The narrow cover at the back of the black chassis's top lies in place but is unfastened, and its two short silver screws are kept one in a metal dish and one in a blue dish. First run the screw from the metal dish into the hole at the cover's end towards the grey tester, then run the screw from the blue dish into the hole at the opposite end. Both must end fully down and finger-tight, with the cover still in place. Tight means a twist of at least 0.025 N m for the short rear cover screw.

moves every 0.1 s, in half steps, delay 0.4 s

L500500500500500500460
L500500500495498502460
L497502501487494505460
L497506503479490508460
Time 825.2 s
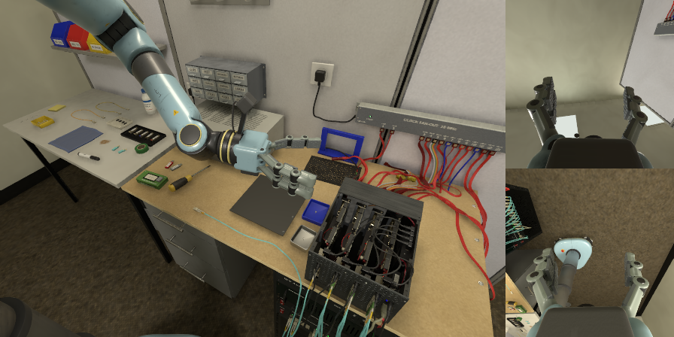C541 R474578160500600500448500414104e411547199 L527567334596507472528505596104e429520401

L497510503471486512460
L494512504461482516460
L493514506455480518460
L493516506451476518473
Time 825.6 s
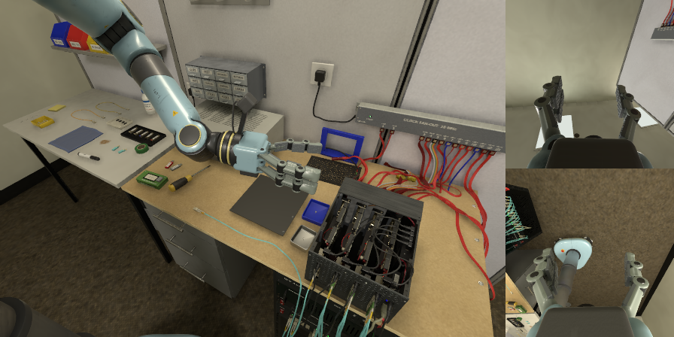C541 R475578160499600500448500414104e411546199 L527568334596508474525511596078e428521400

L493518506449474517500
L491518505449474517500
L491518505452476516500
L492520508452474516500
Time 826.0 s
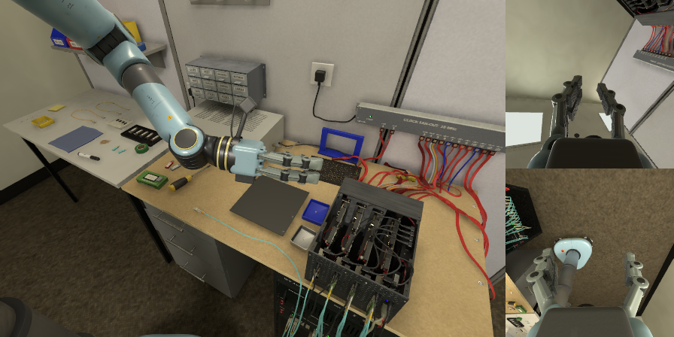C541 R474578160500600500448500414104e411546199 L526570335598513485509541591021e423526397

L492520508448470515500
L493518506448470515500
L491518505452470515500
L491520507453470513500
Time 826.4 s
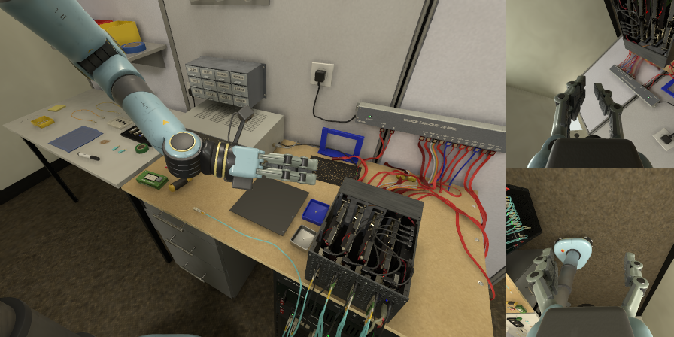C541 R474578160500600500448500414104e411546199 L524575336598522497486572568016e417532391

L491518505451466512500
L491518505450466511500
L491520505451466512500
L491520505454466511500
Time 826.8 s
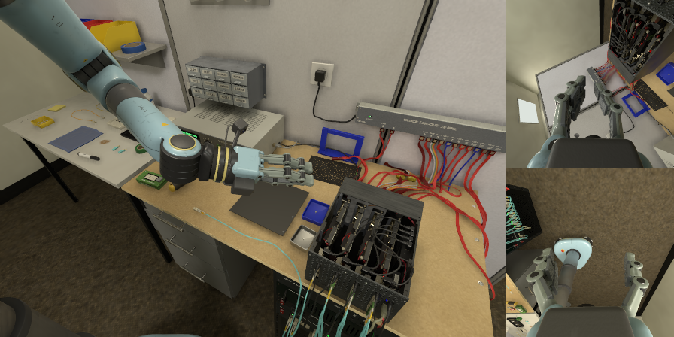C541 R475578160500600500448500414104e411546199 L522579338594533509466588532016e415536386

L491520505456464512500
L491518505453462513500
L491518505453460513500
L491520505456460512500
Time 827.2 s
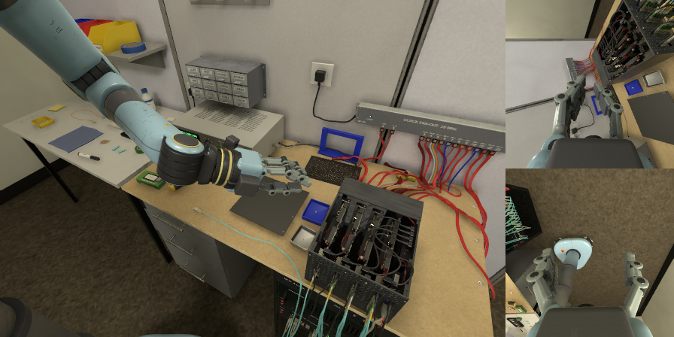C541 R474578160500600500448500414104e411547199 L521583339587546518456589489016e415539383

L491520505461462510500
L490520504463460510500
L490518504460458511500
L490518504460456513500
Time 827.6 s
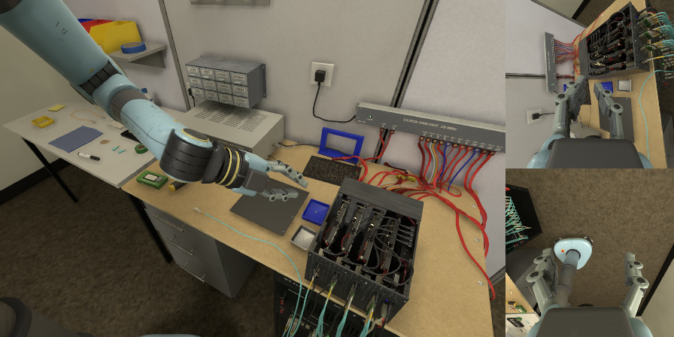C541 R475578160500600500448500414104e411547199 L519588340577560524458574447016e418541381

L491520505460454513500
L490520504462452512500
L490518504464452513500
L488518502463452515500
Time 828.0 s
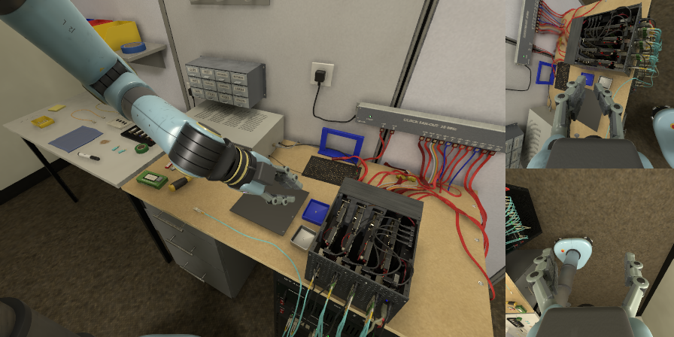C541 R474578160500600500448500414104e411547199 L516592341564572526475552418016e424542382

L490520502465452516500
L490520502469452517500
L488518502471452518500
L488518502471450518500
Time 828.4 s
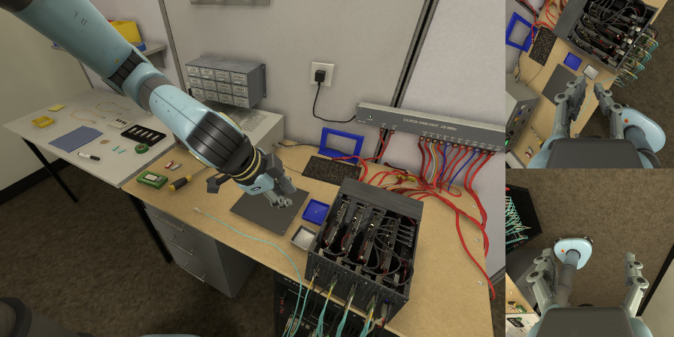C541 R474578160500600500448500414104e411547199 L514596341547585524504525403016e433539386

L488516502472450519500
L488516502474452519500
L490516502478454521500
L490516502481458520500
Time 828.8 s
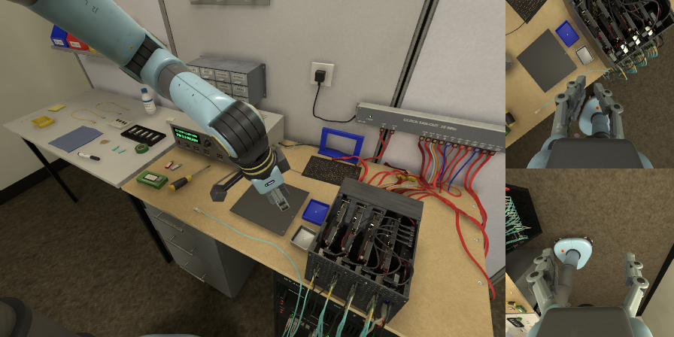C541 R475578160500600500448500414104e411547199 L512600342529594517537505407016e442534390

L491512501484464517500
L494508499488472512500
L496506500492480509500
L497504501495488507500
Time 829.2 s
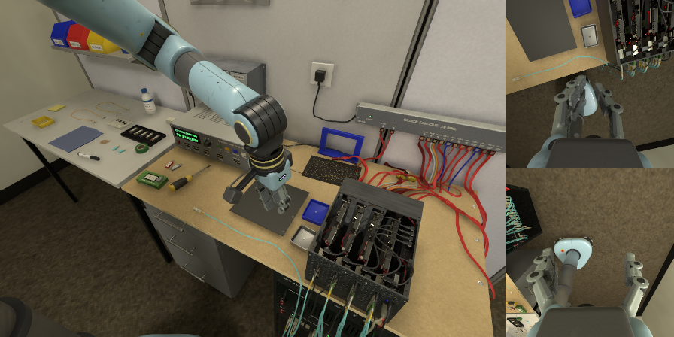C541 R475578160500600500448500414104e411547199 L510604342510599507568498426016e449528393

hold
hold
hold
R498502499 L498504499
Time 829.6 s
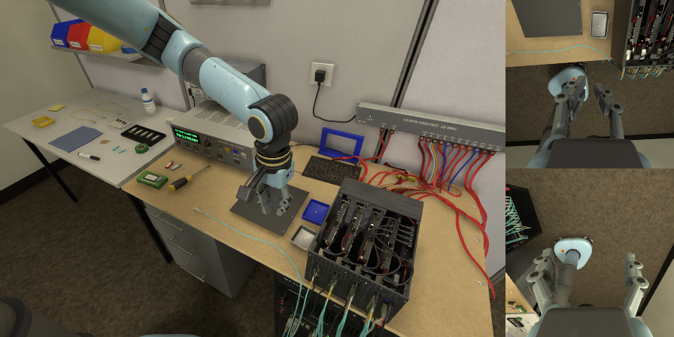C541 R475578160500600500448500414104e411547199 L509606342501600500581500441016e452526394

R500512500e500514500 L498514499e498516499
R500526500e500530500 L498526499e502528501
R499540502e500542500 L500538500e502540501
R500548500e497544501 L500548500e497550497
R498554499e497546501 L499554502e492556492
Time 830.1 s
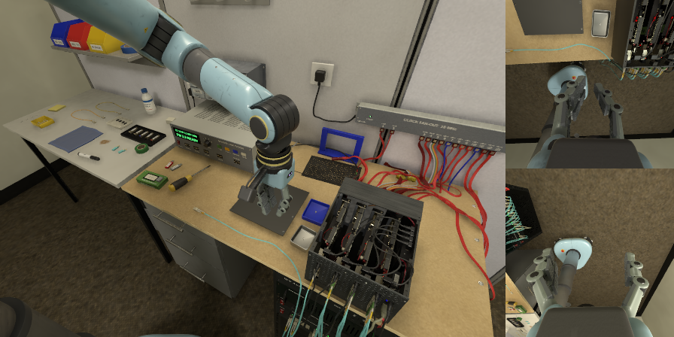C541 R474579160500600500448500414104e411547199 L508607342500600500581500441016e452526394

R498548499e497544501 L499548502e495550496
R500542500e500542500 L500542500e498542499
R500540500e500542500 L500540500e500540500
R500536500e500542500 L500536500e502538501
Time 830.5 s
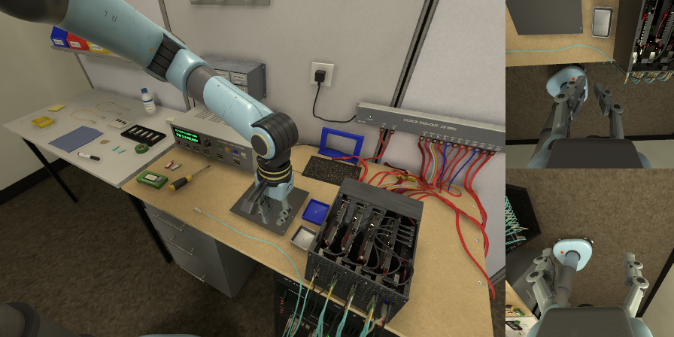C541 R475587160499600500448500414104e411554199 L508615342500600500581500441016e452534393

R500536500e500540500 L498536499e502538501
R500538500e500540500 L498538499e502538501
R499542502e500542500 L500540500e500540500
R499540502e500542500 L500540500e502540501
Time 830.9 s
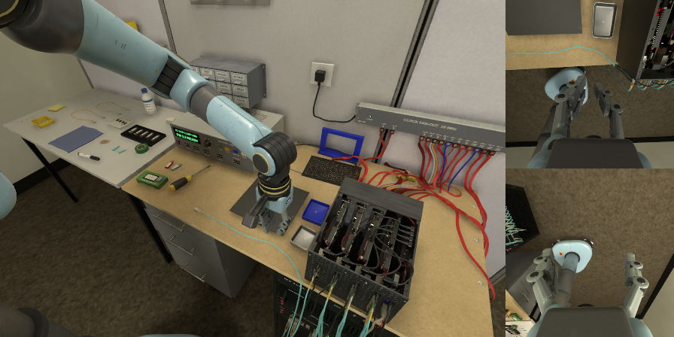C541 R474598160499600500448500414104e410563199 L509626342500600500581500441016e451544392

R500540500e500542500 L500540500e500542500
R498540499e501542498 L499540502e502540501
R498532499e501540498 L499532502e507532505
R500520500e503532497 L498520499e509518508
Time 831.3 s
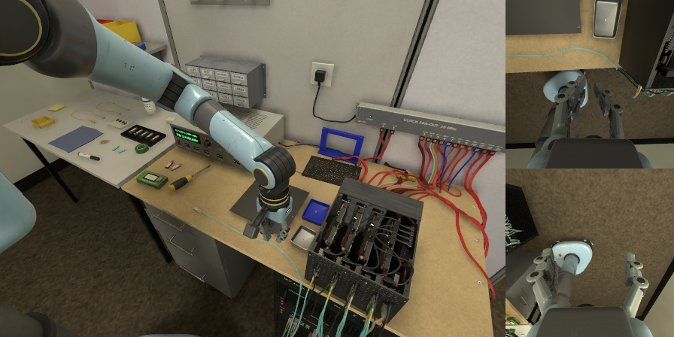C541 R474606160499600500448500414104e410572199 L509634342500600500581500441016e452553393

hold
L500500500
hold
hold
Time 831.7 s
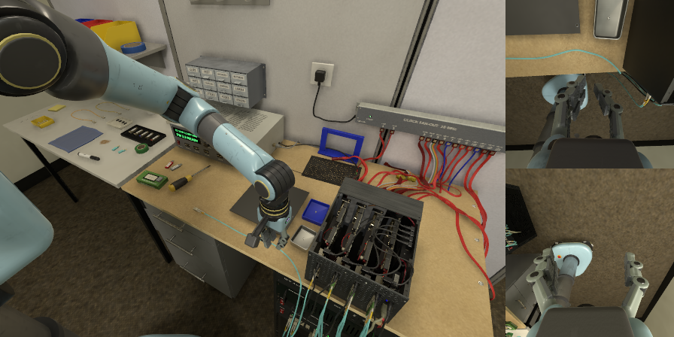C541 R474614160500600500448500414104e410581199 L508642342500600500581500441016e452561393

hold
L503538508
L508572517
L508576517
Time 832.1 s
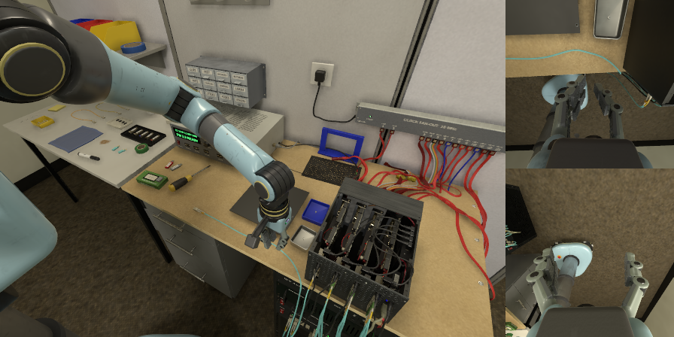C541 R474614160500600500448500414104e411583199 L508642342500600500581500441016e453561394

L507560514
L502544510
L501530507
L500516504
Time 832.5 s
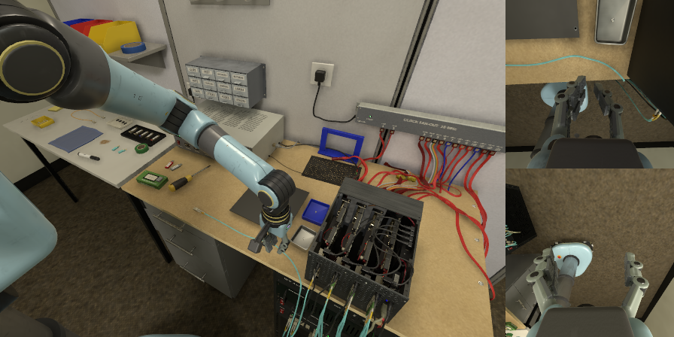C541 R474614160500600500448500414104e411583199 L510652345500600500581500441016e450567390

hold
hold
hold
L500502500
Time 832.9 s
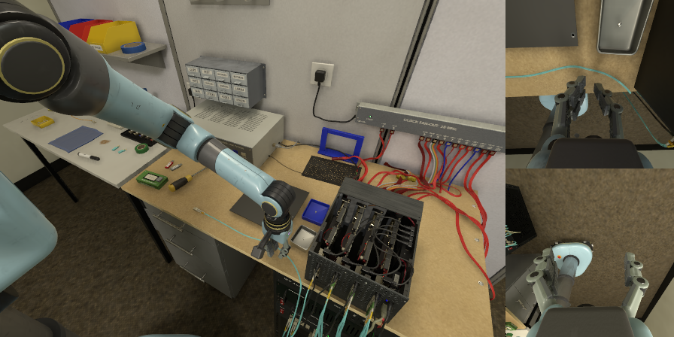C541 R475614160500600500448500414104e411583199 L510660346500600500581500441016e447574384

L498506499
L498510499
L501510498
L501510498
L498510499
L497510501
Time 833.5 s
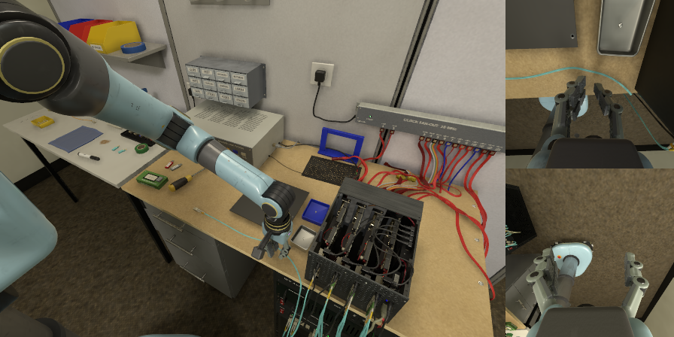C541 R475615160499600500448500414104e411583199 L510662347500600500581500441016e447575384

hold
L500502500
L500502500
hold
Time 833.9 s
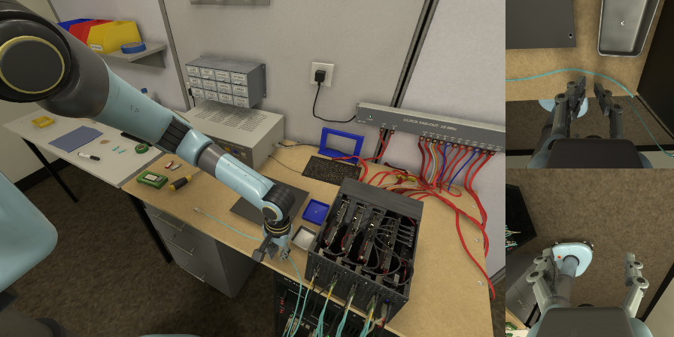C541 R475615160499600500448500414104e411583199 L510664346500600500581500441016e446576382

L500502500
hold
hold
L500502500
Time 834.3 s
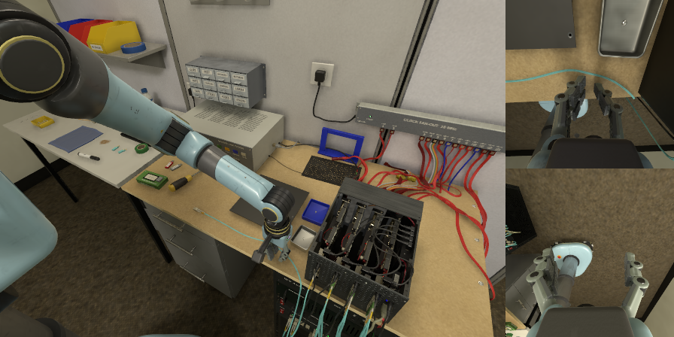C541 R475615160499600500448500414104e411583199 L510665346500600500581500441016e446577381

hold
hold
hold
hold
